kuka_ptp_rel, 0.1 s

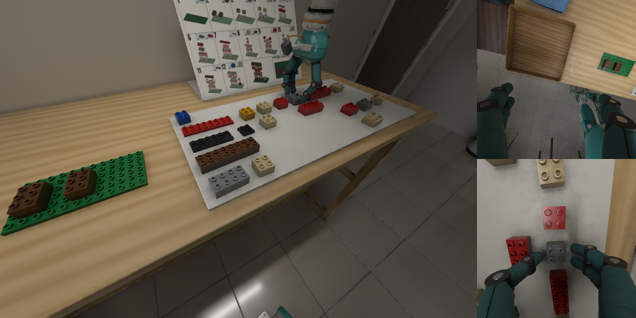R joints 79 92 -93 96 97 -56 32, 424 -481 800, 1 0 -100, 98 -21 1, 42, tips 0 -30 146, 12 29 147, -12 29 147. L joints 107 94 -68 96 -71 106 -60, 441 400 1124, 0 0 -100, 0 -100 0, 126, tips 0 75 145, 12 -74 147, -12 -74 147. Torso joints 454. Base. Head -39 46. Camera 169 -51 999, 54 -44 -72, -63 -78 0

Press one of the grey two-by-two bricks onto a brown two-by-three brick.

R: PTP_REL {A1 -0.18, A2 -0.18, A3 -0.04, A4 -0.15, A5 -0.07, A6 0.21, A7 0.01}
R: GRIP(31.0)
R: SET_thumb({thumb_x 0.0, thumb_y 1.4, thumb_z 0.0})
R: SET_index({index_x 0.0, index_y -1.2, index_z 0.0})
R: SET_middle({middle_x 0.0, middle_y -1.7, middle_z 0.0})
